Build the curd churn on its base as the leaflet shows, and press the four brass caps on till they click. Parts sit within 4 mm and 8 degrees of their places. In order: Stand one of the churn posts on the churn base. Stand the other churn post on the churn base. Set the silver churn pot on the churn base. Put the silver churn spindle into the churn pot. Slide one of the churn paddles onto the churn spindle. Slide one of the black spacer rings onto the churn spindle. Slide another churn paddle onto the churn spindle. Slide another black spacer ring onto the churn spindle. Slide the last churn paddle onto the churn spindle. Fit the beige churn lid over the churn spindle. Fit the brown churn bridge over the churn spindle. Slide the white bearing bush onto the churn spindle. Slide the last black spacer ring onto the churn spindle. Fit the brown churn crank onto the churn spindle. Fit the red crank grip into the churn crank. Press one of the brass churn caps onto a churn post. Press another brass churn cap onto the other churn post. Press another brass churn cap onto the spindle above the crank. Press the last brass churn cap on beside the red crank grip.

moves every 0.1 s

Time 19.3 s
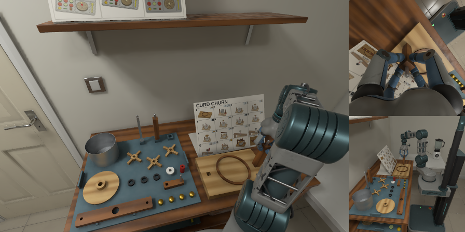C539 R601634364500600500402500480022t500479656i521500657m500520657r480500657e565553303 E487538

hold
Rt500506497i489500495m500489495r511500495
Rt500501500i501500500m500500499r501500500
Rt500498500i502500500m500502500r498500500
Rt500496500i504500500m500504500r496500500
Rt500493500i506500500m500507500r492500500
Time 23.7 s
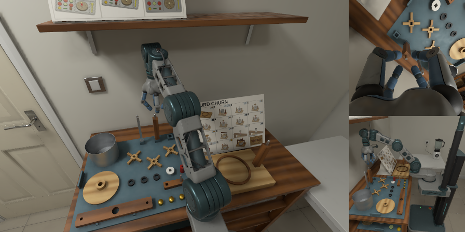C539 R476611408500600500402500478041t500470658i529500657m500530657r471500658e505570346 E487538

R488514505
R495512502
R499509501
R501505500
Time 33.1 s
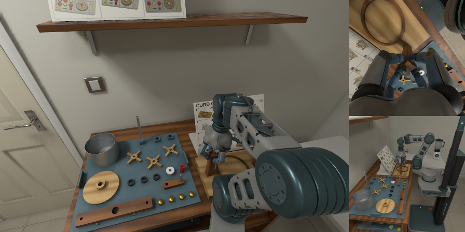C539 R541634352500600500402500481023t500481657i521500657m500523657r480500657e548557281 E487538

Rt500498500i502500500m500502500r498500500
Rt500496500i504500500m500504500r496500500
Rt500491500i508500500m500508500r492500500
Rt500490500i508500500m500508500
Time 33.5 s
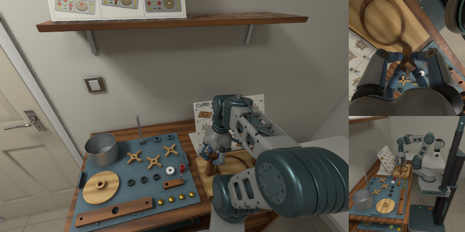C539 R541635351500600500402500480036t500474658i528500657m500529657r474500657e548557281 E487538

Rt500494500i503500500m500503500
Ri500500501m500499500
hold
hold
hold
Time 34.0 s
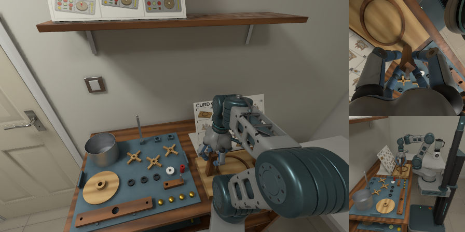C539 R541635351500600500402500481041t500470657i529500658m500530657r470500657e548557281 E487538

R500492500t500488500i513500500m500512501r488500500
R500484500t500476500i525500500m500524501r476500500
R500477500t500471500i534500499m500534500r466500500
R499475501t500464500i537500500m500538500r462500500
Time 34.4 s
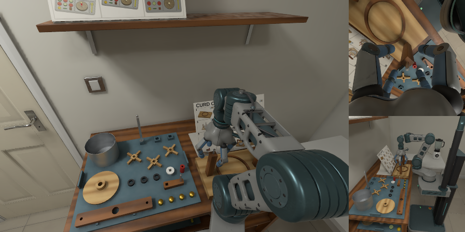C539 R541628351500600500402500481095t500443658i557500658m500556658r443500658e548557280 E487538

R496479503t500463499i539500499m500539499r461500499
R490486507t500476500i524500500m500524500r476500500
R480494513t500487499i517500499m500517499r484500499
R469501519500501500500t500494499
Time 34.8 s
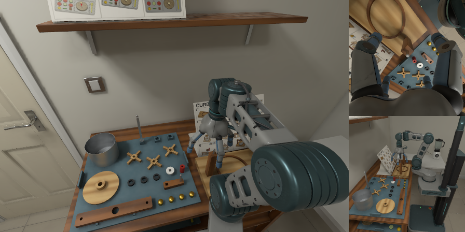C539 R534623355500600500402500481159t500411658i589500658m500589658r411500658e547556283 E487538

R459507522500504500500
R452510522500506500500t500498500
R447510518500508500500r499500500
R445508513500510501500
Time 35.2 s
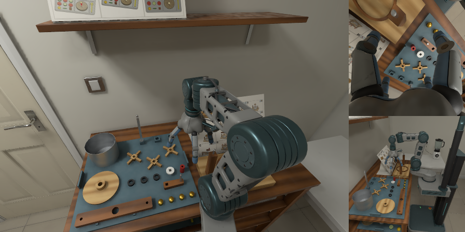C539 R514626364501600499400501491161t500408657i592500658m500592658r408500657e539553295 E487538

R444506510501512501500
R444505508501513501500
R444505507501514501500
R444506507500515501500
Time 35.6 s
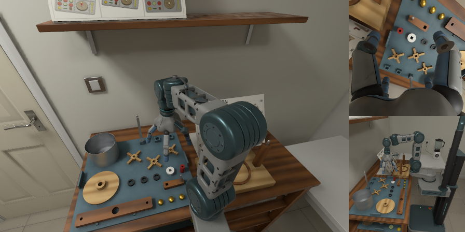C539 R490629367501600500401501511161t500408657i592500658m500592658r408500657e527552304 E487538

R445506509500515501500
R445507510501515500500
R445508510501515500500
R445508510500515501500
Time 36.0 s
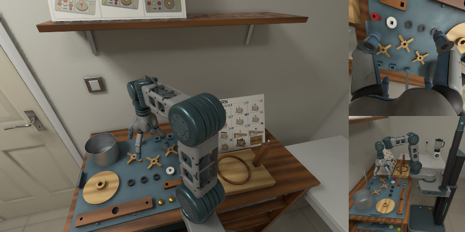C539 R466632371501600500406501533161t500408657i592500658m500592658r408500657e511553314 E487538

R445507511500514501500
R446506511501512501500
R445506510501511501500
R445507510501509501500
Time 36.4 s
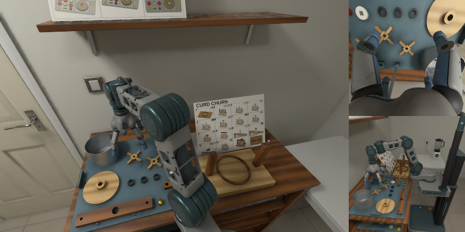C539 R443634375501600499413501550161t500408657i592500658m500592658r408500657e494559323 E487538

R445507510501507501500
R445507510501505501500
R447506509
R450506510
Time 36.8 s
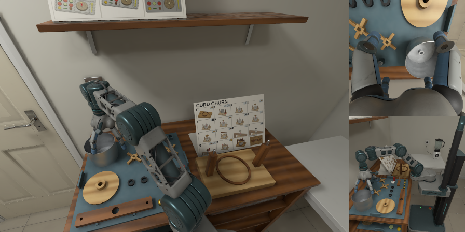C539 R420637379501600500417501555161t500408657i592500658m500592658r408500657e475570330 E487538

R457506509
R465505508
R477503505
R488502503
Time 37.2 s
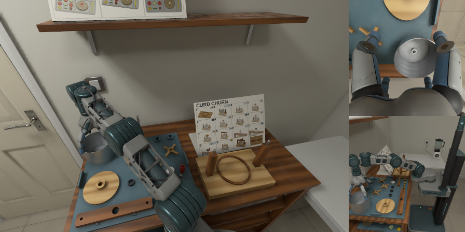C539 R407639381500600500416500555161t500408657i592500658m500592658r408500657e461587334 E487538

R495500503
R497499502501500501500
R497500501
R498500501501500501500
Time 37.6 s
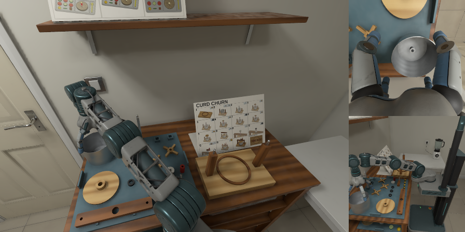C539 R405639382499600501417499555161t500408657i592500658m500592658r408500657e458591335 E487538

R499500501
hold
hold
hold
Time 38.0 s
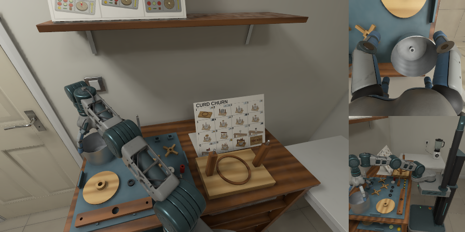C539 R405639382499600501417498555161t500408657i592500658m500592658r408500657e459590335 E487538

R498499501500499501500
R496498501501497501500
R496498500501493501500
R497499500501490501500
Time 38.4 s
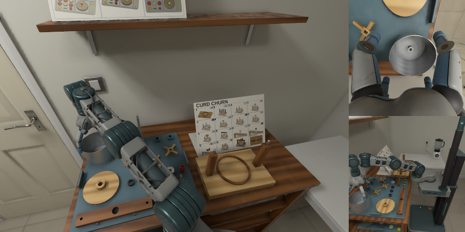C539 R404639382497600502413497549161t500408657i592500658m500592658r408500657e458591335 E487538

R497499501502487501500
R497499501502484501500
R497498501502483501500
R497498500502483500500
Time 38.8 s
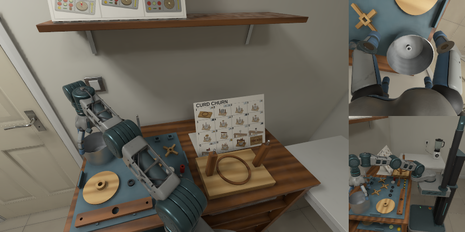C539 R402638383495600504404494527161t500408657i592500658m500592658r408500657e459590335 E487538

R497498501502483500500
R497499500501483500500
R497499500501485500500
R497499501502488500500
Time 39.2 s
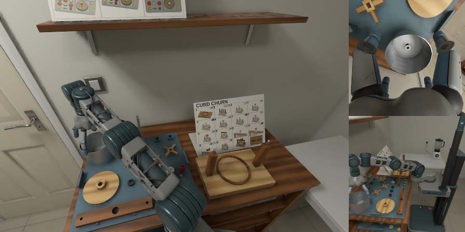C539 R401638383495600505400494504161t500408657i592500658m500592658r408500657e458592335 E487538

R497499501502490501500
R498499501501493501500
R498499500501496501500
R496499500501498501500
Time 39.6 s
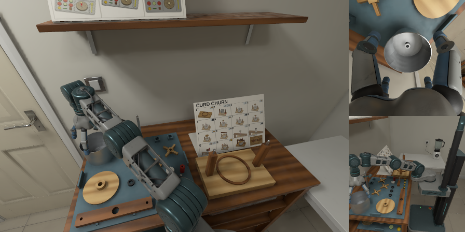C539 R400638383493600506400493494161t500408657i592500658m500592658r408500657e459591335 E487538

R497499500501499501500
R498499500
hold
hold
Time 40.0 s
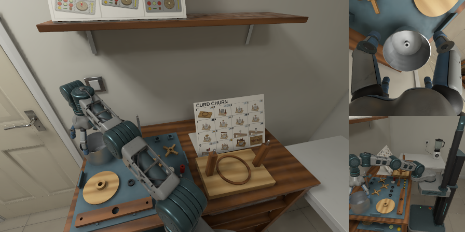C539 R399637383492599507400492494161t500408657i592500658m500592658r408500657e458591335 E487538

hold
hold
R500508501499500499500
R500516501498500498500
R499521500e496499497
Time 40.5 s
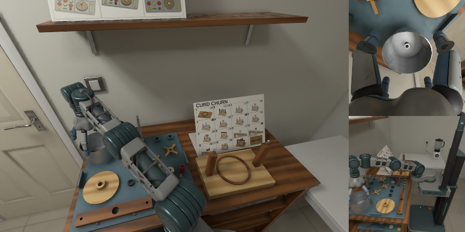C539 R399641383493600506400494494161t500408657i592500658m500592658r408500657e457594335 E487538

R499522500499500499500e497494495
R501517500e498494497
R500513501e499495498
R500506501500500500500
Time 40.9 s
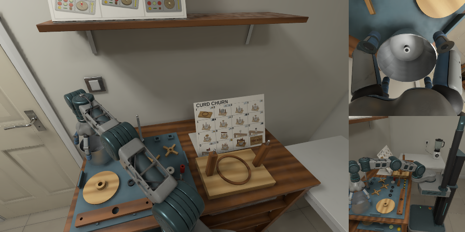C539 R399648383495600505400495494161t500408657i592500658m500592658r408500657e457592333 E487538

hold
hold
R500500500
hold
Rt500505500i495500500m500495500r505500500
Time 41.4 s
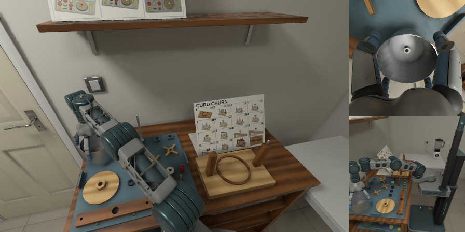C539 R399649383495600505400495494161t500408657i592500658m500592658r408500657e457592333 E487538

hold
Rt500505500i496500500r505500500
Rt500505500i496500500m500496500r505500500
Rt500505500i496500500m500496500r505500500
